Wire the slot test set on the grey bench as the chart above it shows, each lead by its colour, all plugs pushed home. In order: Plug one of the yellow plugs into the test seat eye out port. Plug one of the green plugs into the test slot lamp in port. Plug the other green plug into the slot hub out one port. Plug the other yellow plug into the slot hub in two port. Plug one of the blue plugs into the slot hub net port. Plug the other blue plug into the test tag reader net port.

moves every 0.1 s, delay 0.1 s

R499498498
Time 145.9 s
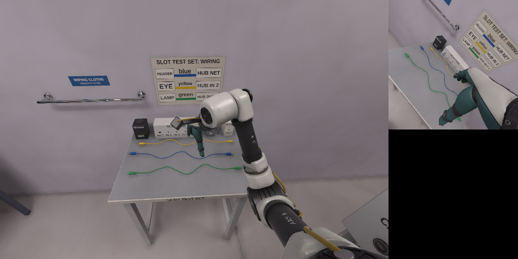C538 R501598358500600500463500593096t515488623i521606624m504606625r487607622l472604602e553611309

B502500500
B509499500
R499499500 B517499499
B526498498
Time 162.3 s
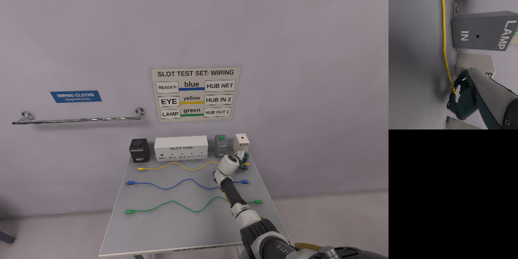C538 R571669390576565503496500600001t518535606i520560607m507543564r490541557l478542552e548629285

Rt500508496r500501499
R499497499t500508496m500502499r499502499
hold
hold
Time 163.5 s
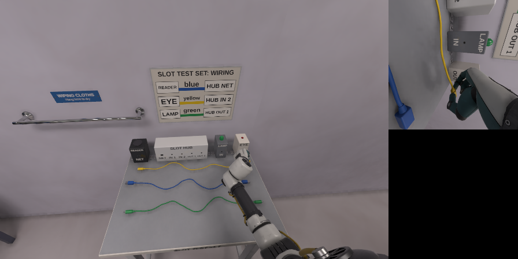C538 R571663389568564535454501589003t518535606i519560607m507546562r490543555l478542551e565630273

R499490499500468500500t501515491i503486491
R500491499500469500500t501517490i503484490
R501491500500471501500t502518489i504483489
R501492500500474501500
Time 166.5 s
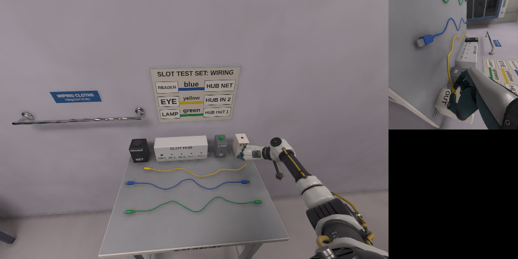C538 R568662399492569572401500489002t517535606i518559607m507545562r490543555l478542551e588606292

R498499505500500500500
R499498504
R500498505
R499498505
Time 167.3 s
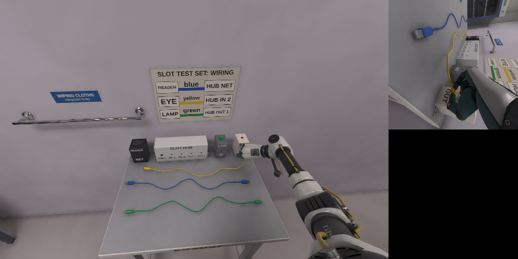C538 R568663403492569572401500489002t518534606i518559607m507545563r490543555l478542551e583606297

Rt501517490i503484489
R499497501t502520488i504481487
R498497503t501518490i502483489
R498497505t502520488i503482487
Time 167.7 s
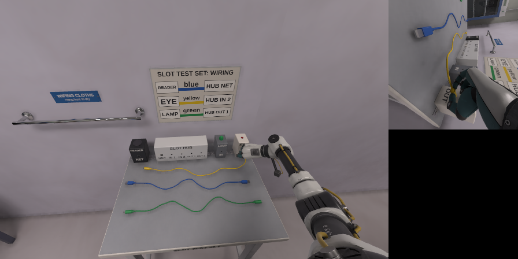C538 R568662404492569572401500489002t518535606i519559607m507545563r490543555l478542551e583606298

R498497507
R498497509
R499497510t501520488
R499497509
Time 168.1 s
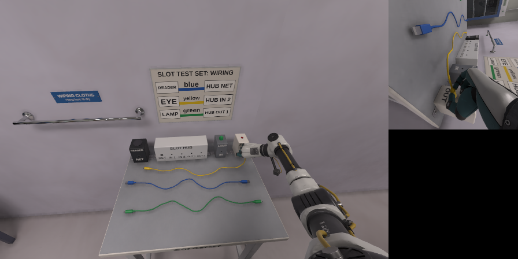C538 R567662405492569572401500489003t520534606i519559606m507545563r490543555l478542551e581606301

R498498507500500500500
R499498504
R499498501
R499498500
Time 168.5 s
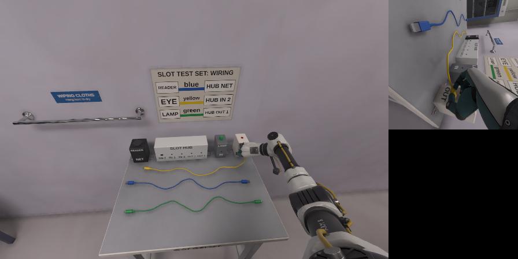C538 R567662406492569572401500489003t520534606i519559606m507545563r490543555l478542551e580605302

hold
hold
Rt499516491i503486492
Rt499506498i501495498
R498498500t500499500i500501500
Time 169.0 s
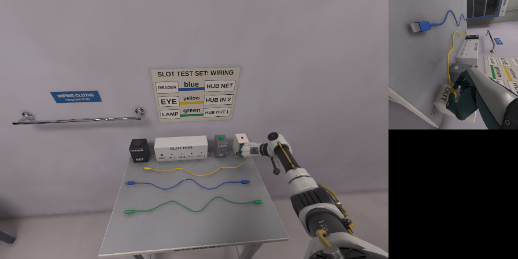C538 R567662406492569572401500489003t520534607i519559606m507545563r490543555l478542551e581605301

Rt500496501i499503500
Rt500494501i499505500
R499497499t499492500i499507501m500499505r500498504l500498503
R499490495t498496499m500498507r500499503l501497505
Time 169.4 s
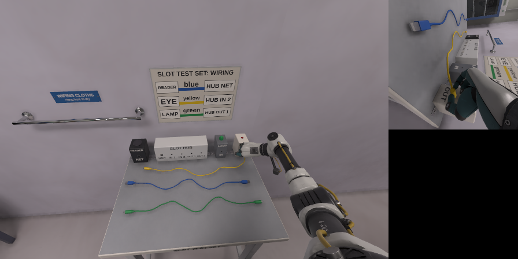C538 R567662406492569572401500489010t519529607i518563606m507545563r490543556l478542551e581605300

R500482489m500499507r500498506l501497505
R502477481i500501501m500500506l501499504
R502478474500500499500i500501501l500500504
R499484466496500495500m500501503r500500502
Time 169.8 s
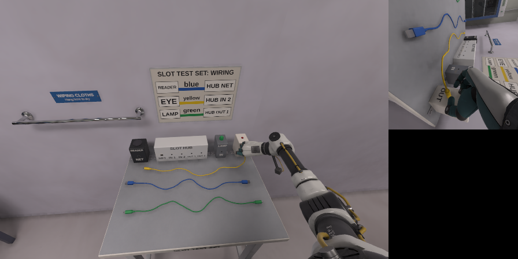C538 R568656401492569572401500489014t518526606i517567607m507543572r490540562l479539557e591604291

R496493461491501491500r500500502
R492504460485501485500r500500502l501500501
R490512463481502481500r500500502
R490513465483509480500r500500502
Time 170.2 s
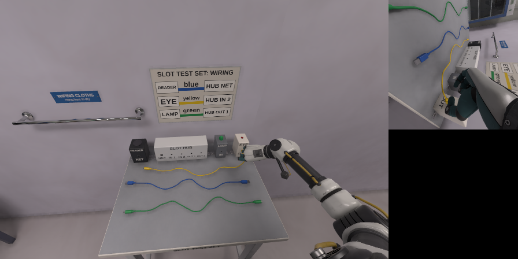C538 R567655388502577563401511490014t517526606i517567608m507544574r490540564l478539559e599601284

R492510466488515480500
R493505465493521481500
R495501467496524483500
R497500470501528489500
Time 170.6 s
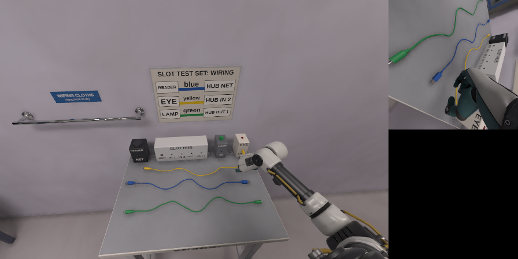C538 R565659373534583545407537503014t517526606i517567608m507544574r490540566l479539559e594610277

R498499474505530494500
R498500476508530498500
R499500477509530499500
R500500479510530501500
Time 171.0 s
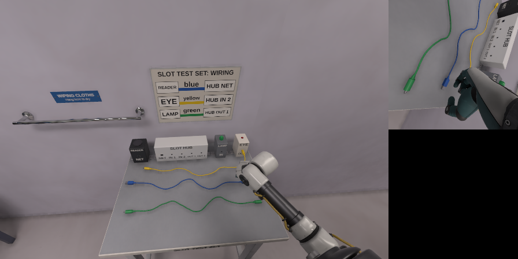C538 R566659361557576530420544540014t517526606i517567608m507544574r490540566l479539559e587620267

R500499480511529503500
R500499481513528504500
R501499481513528505500
R501501480514527505500
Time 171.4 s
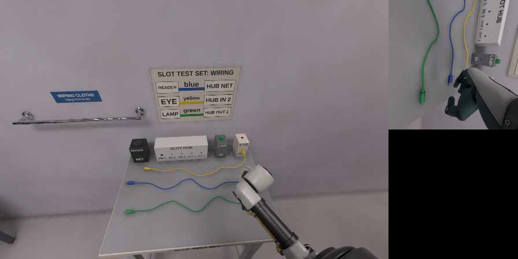C538 R567660351564576515446530579014t517526606i517567608m507544574r490540566l479539559e579627253

R502502480514527505500
R502503480514525505500
R502502483513523505500
R501503486511518503500
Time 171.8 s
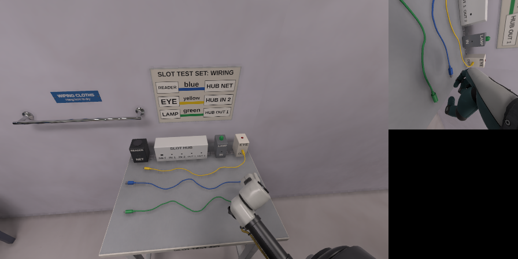C538 R568660344562578508473511596014t517526606i517567608m507544574r490540566l479539559e574630245

R500502491507512502500
R500501496503506501500
hold
R499499500
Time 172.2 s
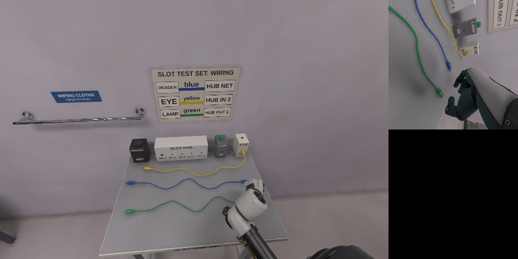C538 R568662340560580505491500600014t517526606i517567608m507544574r490540566l479539559e570631240

hold
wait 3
R499499502
hold
hold
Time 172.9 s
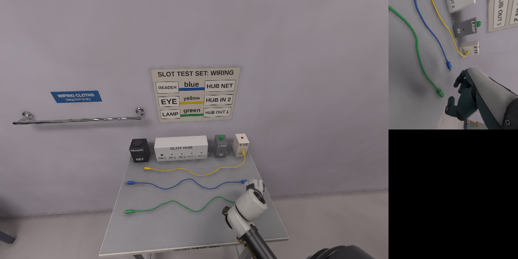C538 R568662340560580505492500600014t517526606i517567608m507544574r490540566l479539559e570631240

hold
R500503500500500496500
R503508501501500493500
R505514501501500489500
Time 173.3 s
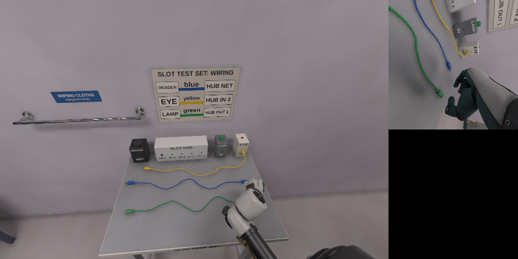C538 R569663340562578505492500600014t517526606i517567608m507544574r490540566l479539559e567632240

R507516501501500486500
R506516501501500487500
R504514501501500490500
R502512501
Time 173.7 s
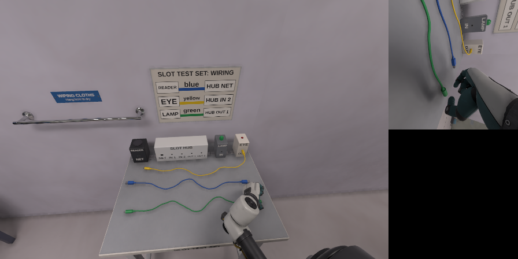C538 R572668341573568506492500600014t517526606i517567608m507544574r490540566l479539559e564633239

R501511500500500498500
R500511500
R499510500
R499506501
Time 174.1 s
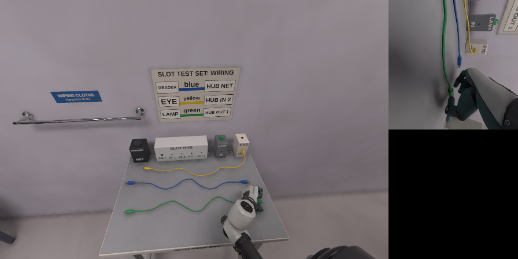C538 R573673341577564506492500600014t517526606i517567608m507544574r490540566l479539559e562633239

hold
R499501500
hold
hold
Rt501505500i501495500
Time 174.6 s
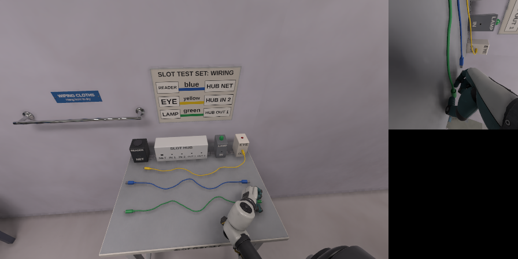C538 R573675341576564506492500600014t517526606i517567608m507544574r490540566l479539559e562633239

R499501501
hold
Ri501494499
hold
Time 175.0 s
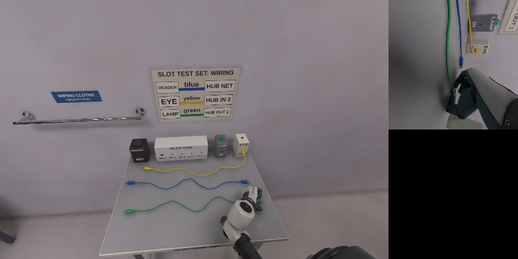C538 R573674341576564507492499600009t517531606i518565608m507544574r490540566l479539559e562633239

Rt500498501
Rt500497500i500495500
hold
Ri501494500
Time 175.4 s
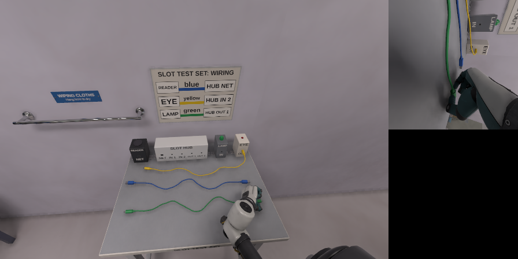C538 R573674342576564507492499600009t517529606i518562608m507544574r490540566l479539559e562633239

Ri501494499
Ri501494499
Ri501493499
hold
Ri501494499
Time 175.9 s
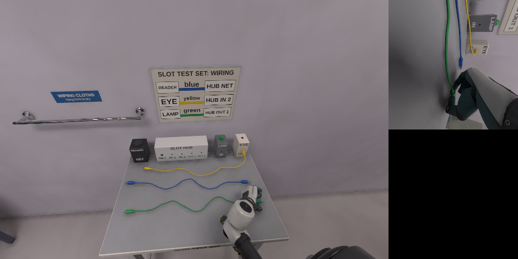C538 R573674342576564507492499600008t517528606i518558609m507544574r490540566l479539559e562633239

Ri501493499
Rt501503499i501495497
Rt501511496i502488492m500500498r500500498l500500498
Rt502519492i504482487m500500497r500500497
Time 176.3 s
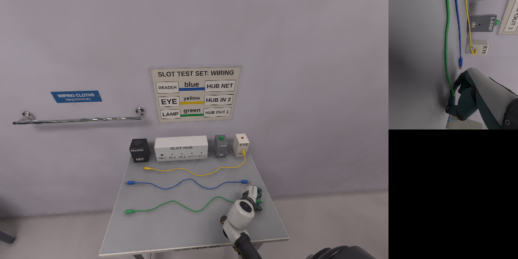C538 R573674342576564507492499600005t517530606i519556608m507544574r490540566l479539559e562633239

R499502497t502519490i502481486m500500497r500500497l501500497
R499499496t502519489i500480486m500500497r500500497
R498488499i503479485m500500497r500500497l501501497
R494475500t502517489i504480485m500500497r500500497
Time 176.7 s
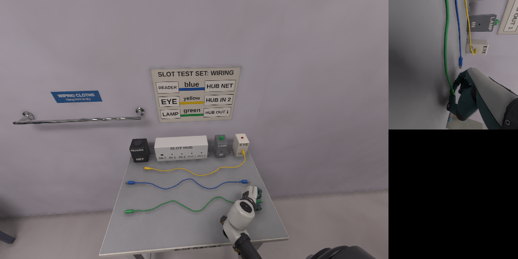C538 R573674341576564506492500600003t517532607i519556609m507544571r490540562l479539556e562633239

R492475499t501512492i503483489m500500497r500501497l500500498
R494484499t500508495i502487492m500500497r500501497l500500498
Rt500507495m500500497l500500498
Rm500500497r500501498l500501498
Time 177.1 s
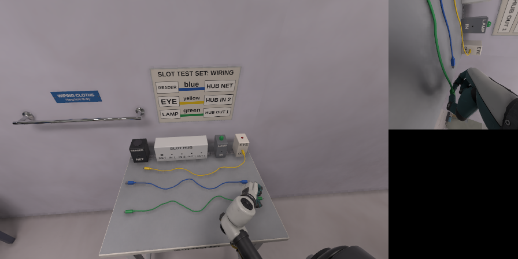C538 R571666341576564506492500600002t517533607i519556609m507544566r490541559l479540553e561633239

Ri500488492m500500497r500501498
R499498501
R497494504500495500500
R493488507500489500500m500501500r500502499l500501499
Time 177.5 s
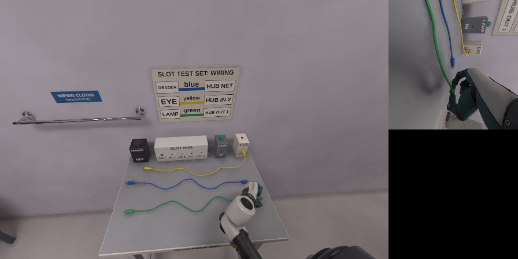C538 R571666341576564506492500600002t517533607i523556609m507544563r490542556l478541552e561634239

R490480512500482500500
R487475517500477500500
R484476522500473500500t501507495i498488492
R481480526500471500500t502510494i499486490
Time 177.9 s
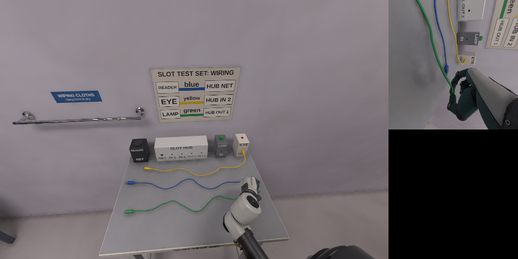C538 R568659346573564523470500595002t516534607i523556609m507545563r490543556l478542551e566632238

R481486528500471500500t502512493i500484489
R481491529500470500500t502514491i503481486
R480496531500470500500t502516489i505479484
R479498533500470501500t501518488i505477483
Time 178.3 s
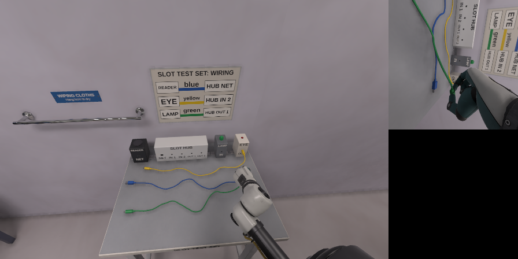C538 R560654358558564550434501576003t517533607i518557609m507545563r490544556l478542551e578628244

R479499533500471501500
R481499532500471501500i505477482
R483499530500472500500
R484498528500474500500
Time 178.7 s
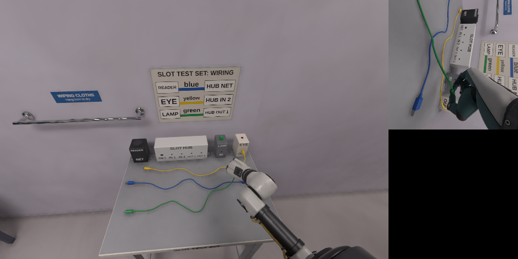C538 R550654372533564569410501543003t517533607i519556610m507545563r490544556l478542551e585623256

R484498529499475501500
R483498531499475501500
R484499530500478501500
R487501526500484500500
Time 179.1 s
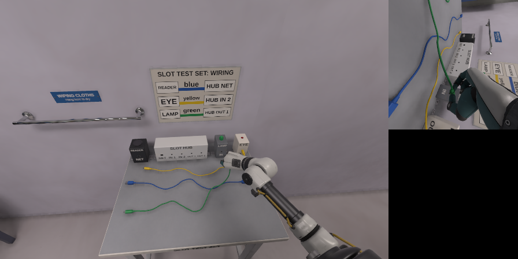C538 R543653384507564576400501509003t517533607i519556610m507545563r490544556l478542551e588618271

R491503521499490500500
R494505516
R497504512t500516489i504479483
R499502507500500500500t499512492i503482487m500500499
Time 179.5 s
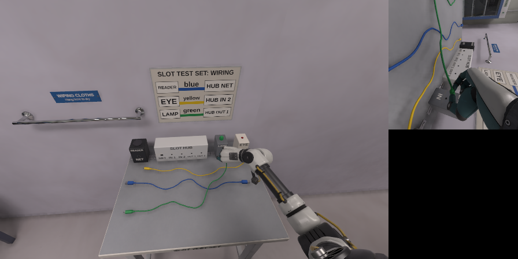C538 R539655393494564577400500492003t517533607i519556610m507545563r490544556l478542551e581618282

Rt498507495i502486491r499500499l500501499
Rt499506495
Ri501487491l501500500
Rr500500501l501499501
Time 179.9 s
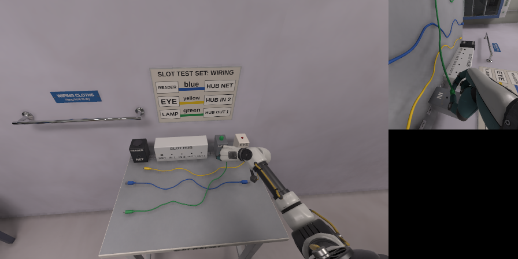C538 R538656395494564576400500492002t515534607i521556610m507545562r490543555l478543550e579619284

hold
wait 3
R500498499
hold
hold
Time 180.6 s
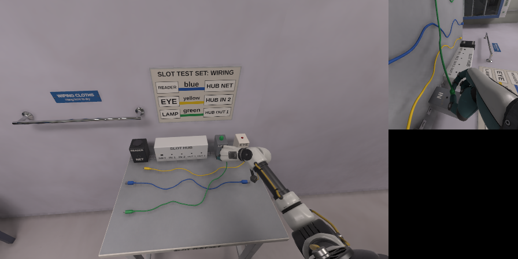C538 R539656395494564576400500492002t515534607i521556610m507545562r490543556l478542551e580619284

hold
R498504501500499500500
R498510503500497500500
R498513505
R498511505499498500500
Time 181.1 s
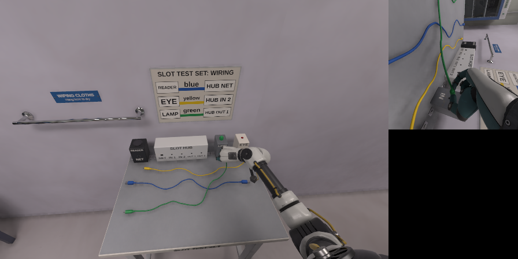C538 R538659396492564576401500490002t515534607i521556610m507545562r490543556l478542551e577619286

R497507505499498500500
R498502505
R499499505
R499498505
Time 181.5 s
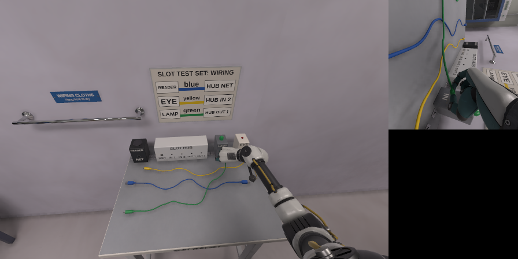C538 R538662398491565576401500488002t515534607i521556610m507545562r490543556l478542551e575619288

R499498505
R499498504
R499498502
hold
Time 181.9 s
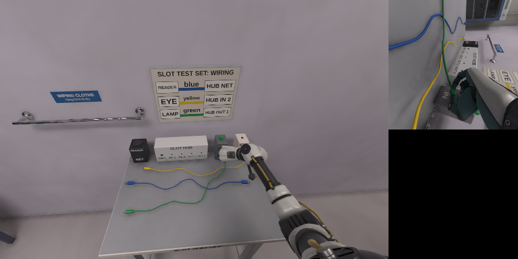C538 R538662400491565575401500488002t515534607i521556610m507545562r490543556l478542551e573619290

Rt501507495i501485489m500500501
Rt500506496i500486490
Rt501509495i502484488
Rt501511493i503482486
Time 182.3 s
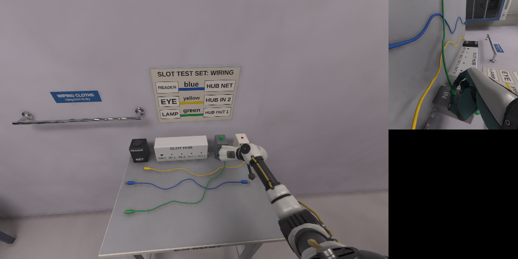C538 R538662401491565575401500488003t515533607i520556610m507545563r490543556l478542551e573619291

Rt501513492i503480485
Rt501516490i504479483
Rt502518489i505477481
R499498501
